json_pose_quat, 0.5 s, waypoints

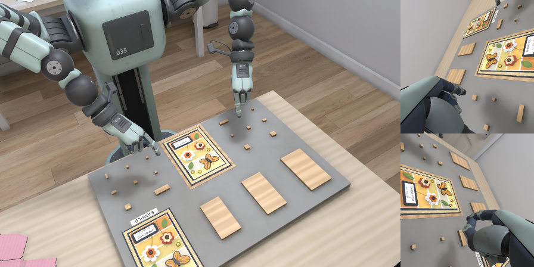R 459 -139 905, 1 2 -100, 84 55 2, 0, tips 27 66 79, 24 93 102, 5 34 54, -8 31 49. L 458 172 912, 0 0 -100, -86 50 0, 60, tips 13 10 103, 12 -87 104, 6 -36 62, -8 -34 55. Base. Camera 1006 -243 1516, -61 32 -73, 51 86 -5
{"right": {"position": [0.459, -0.139, 0.905], "rotation": [0.002, 0.474, 0.880, 0.011], "gripper": 0.000, "thumb": [0.027, 0.066, 0.079], "index": [0.024, 0.093, 0.102], "middle": [0.005, 0.034, 0.054], "ring": [-0.008, 0.031, 0.049]}, "left": {"position": [0.458, 0.172, 0.912], "rotation": [0.001, 0.498, -0.867, 0.000], "gripper": 0.060, "thumb": [0.013, 0.010, 0.103], "index": [0.012, -0.087, 0.104], "middle": [0.006, -0.036, 0.062], "ring": [-0.008, -0.034, 0.055]}, "base": [0.000, 0.000, 0.000]}

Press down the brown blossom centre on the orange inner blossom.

{"right": {"position": [0.457, -0.149, 0.912], "rotation": [-0.001, 0.501, 0.865, 0.001], "index": [0.024, 0.092, 0.101]}, "left": {"position": [0.459, 0.173, 0.911], "rotation": [0.000, 0.499, -0.866, -0.001], "gripper": 0.059, "thumb": [0.013, 0.010, 0.104], "index": [0.012, -0.089, 0.103], "middle": [0.006, -0.036, 0.061]}}
